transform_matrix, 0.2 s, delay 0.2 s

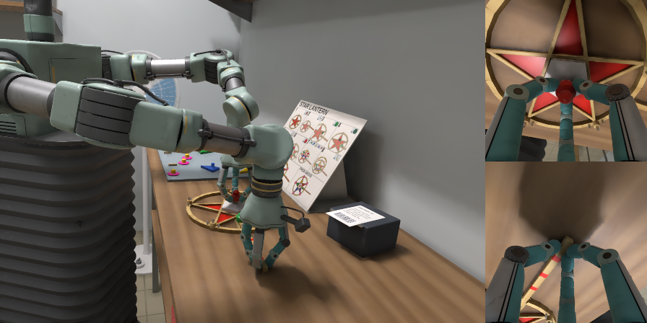R 628 -175 16, 0 0 -100, -89 -46 0, 7, tips 0 -17 146, 6 6 143, -6 6 143. L 519 82 45, 0 0 -100, 97 -24 0, 20, tips 0 18 146, 16 -9 146, -16 -8 145. Base. Camera 698 -838 418, -17 94 -28, 98 19 6
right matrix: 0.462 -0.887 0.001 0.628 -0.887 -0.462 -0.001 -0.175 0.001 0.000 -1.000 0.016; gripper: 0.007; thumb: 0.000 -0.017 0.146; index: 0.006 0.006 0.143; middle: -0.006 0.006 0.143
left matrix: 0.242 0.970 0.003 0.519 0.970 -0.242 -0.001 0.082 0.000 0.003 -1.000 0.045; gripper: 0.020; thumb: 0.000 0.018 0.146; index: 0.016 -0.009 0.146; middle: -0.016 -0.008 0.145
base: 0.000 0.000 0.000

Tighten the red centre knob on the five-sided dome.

right matrix: 0.463 -0.886 0.000 0.628 -0.886 -0.463 -0.001 -0.176 0.001 0.000 -1.000 0.016; gripper: 0.000; thumb: 0.000 -0.002 0.138; index: 0.001 -0.005 0.138; middle: -0.001 0.000 0.139
left matrix: 0.957 0.291 0.005 0.519 0.291 -0.957 0.002 0.082 0.006 -0.001 -1.000 0.046; gripper: 0.005; thumb: 0.000 0.006 0.140; index: 0.002 0.000 0.138; middle: -0.001 -0.002 0.138
